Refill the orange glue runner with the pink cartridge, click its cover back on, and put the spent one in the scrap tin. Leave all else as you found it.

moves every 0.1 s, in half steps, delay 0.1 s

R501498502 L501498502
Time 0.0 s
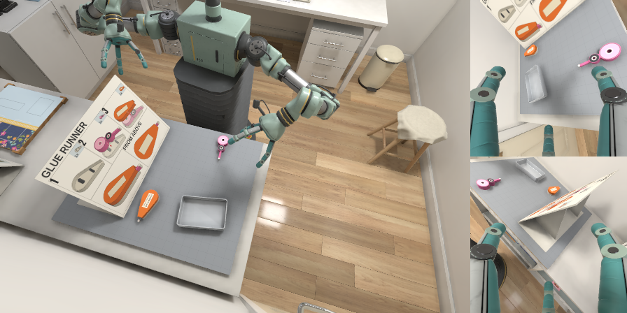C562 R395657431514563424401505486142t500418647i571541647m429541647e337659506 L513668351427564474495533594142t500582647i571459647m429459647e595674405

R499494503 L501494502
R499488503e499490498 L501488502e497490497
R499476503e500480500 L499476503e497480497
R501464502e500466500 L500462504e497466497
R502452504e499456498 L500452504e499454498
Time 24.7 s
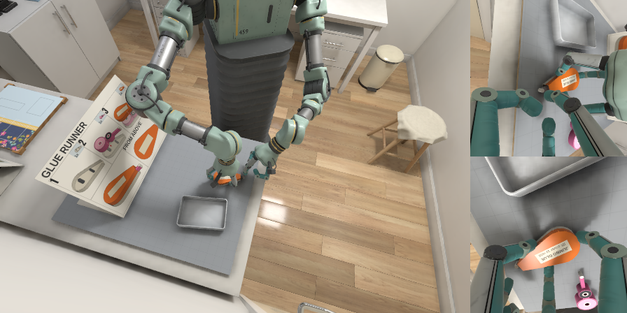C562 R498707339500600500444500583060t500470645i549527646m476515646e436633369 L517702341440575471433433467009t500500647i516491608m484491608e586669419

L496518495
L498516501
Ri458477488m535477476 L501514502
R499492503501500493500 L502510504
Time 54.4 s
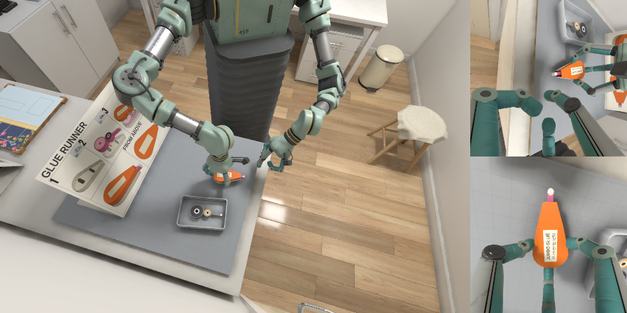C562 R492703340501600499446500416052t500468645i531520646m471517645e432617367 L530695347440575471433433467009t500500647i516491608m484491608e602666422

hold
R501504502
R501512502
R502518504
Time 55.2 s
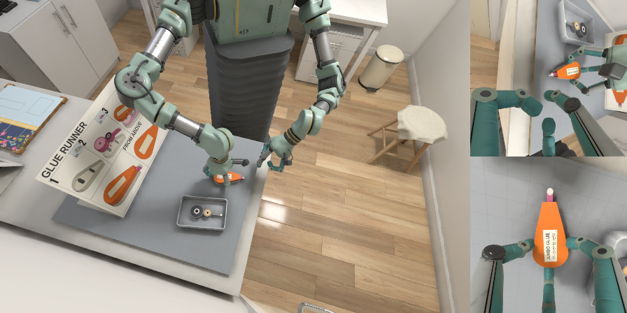C562 R492707340501600499446500416052t500468645i532519646m471517645e433620368 L530695347440575471433433467009t500500647i516491608m484491608e602666422

hold
R502496504
Rt500523491i471481486m528484486
R502498504t500508498i489493497m510494497 L503492507
Rt500499500i501500500m499500500 L504488514e501504502
Rt500498500i501501500m498501500 L505482517
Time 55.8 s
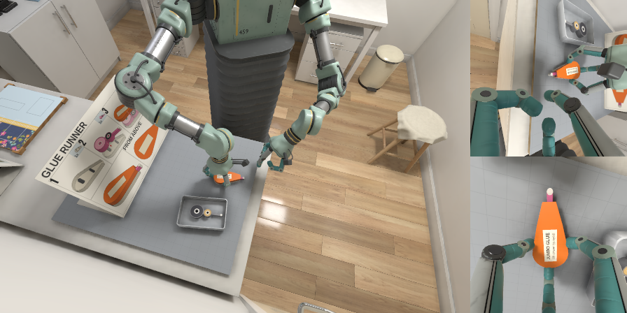C562 R492707340501600499446500416055t500467646i533520646m470518646e433620368 L530694347440575471433433467009t500500647i516491608m484491608e602666423

Rt500497500i502502500m498501500 L505482517
Rt500497500i503502500m497502500 L506480519
R501496502t500486500i511506500m489506500 L506480519
R501478502t500479500i518509500m482510500 L507478521
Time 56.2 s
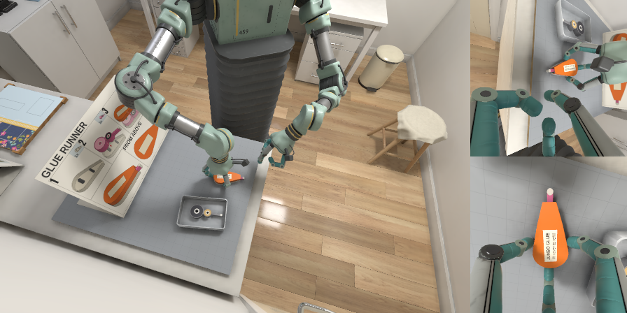C562 R492707340501600499446500416065t500461646i537523646m466520646e433620368 L531691350440574471433433467009t500500647i516491608m484491608e604666424

R502456504t500476501i519510501m480511501 L508478523
R500432504497500497500i512506500 L506476524
R499420507493500494500t500492500 L506476524
R493422510484500488500 L506476524
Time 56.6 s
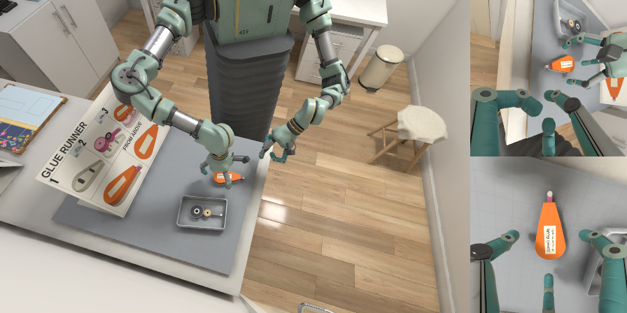C562 R492698340502600498446499416108t500438647i554532647m447531647e430615368 L532688354440574471433433467009t500500647i516491608m484491608e607665425

R491432515474500481500 L506476524
R487450519467500475500 L506476524
R487460521464500472500 L507476521
R487468521463500470500 L507478521
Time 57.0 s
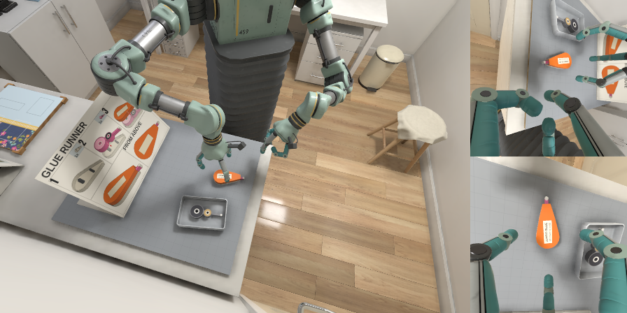C562 R491688342515597480446491416109t500438646i555532647m446531647e417612374 L532684357440575471433433467009t500500647i516491608m484491608e609665426

R487472521463500470500 L506480519
R489472520463500470500 L505482517
R489474520463498470500 L504484514
R490476517466498473500 L506486513
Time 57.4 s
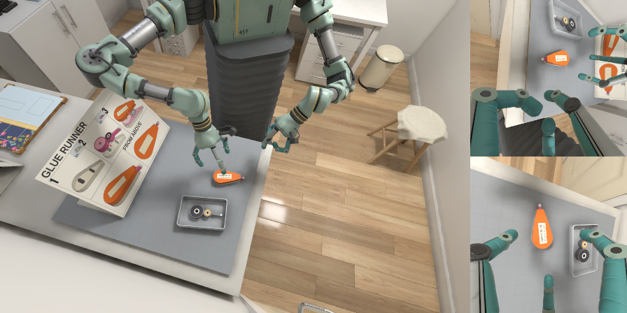C562 R489684344532586460444483419109t500438646i555532647m446531647e404616384 L533681360440575471433433467009t500500647i516491608m484491608e611664426

R490480517472500477500 L506488513
R494484511482500484500 L504490509
R499490507
hold
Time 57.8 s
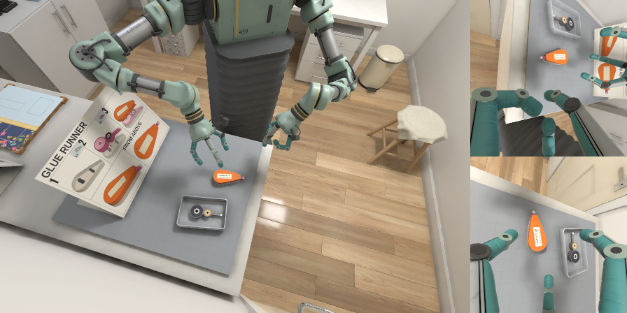C562 R487681346541576449442479422109t500438646i555532647m446531647e397618391 L534680361440575471433433468009t500500647i516491608m484491608e612663426

hold
hold
hold
hold
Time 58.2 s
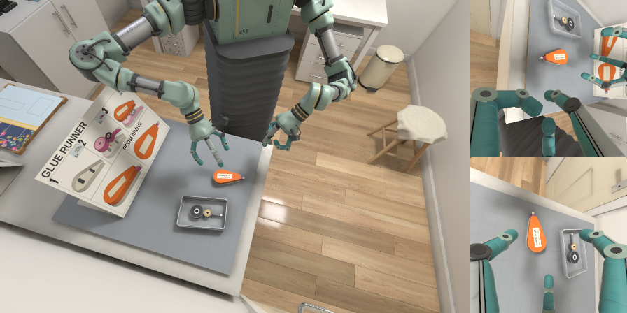C562 R488681346541576449442479421109t500438646i555532647m446531647e397618391 L534680361440575471433433467009t500500647i516491608m484491608e612663426

L500498504
R502498504 L500498504
hold
hold
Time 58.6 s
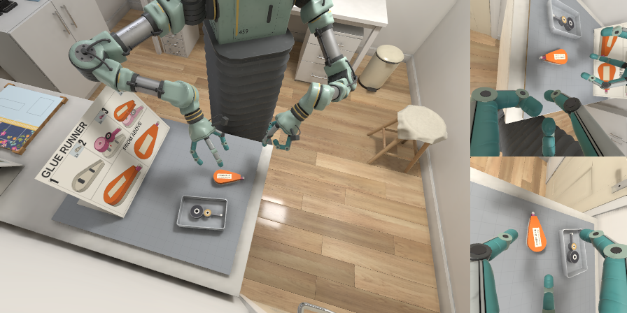C562 R487681346541576449442479421109t500438646i555532647m446531647e397618391 L533680361440575471433433467009t500500647i516491608m484491608e612663426

R502498504
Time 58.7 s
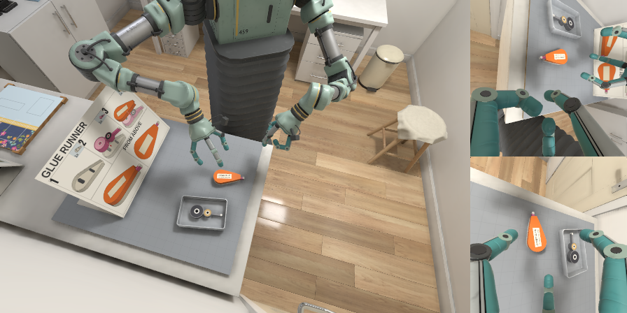C562 R488681346541576449442479421109t500438646i555532647m446531647e397618391 L533680361440575471433433467009t500500647i516491608m484491608e612663426

hold
hold
hold
hold
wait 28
done
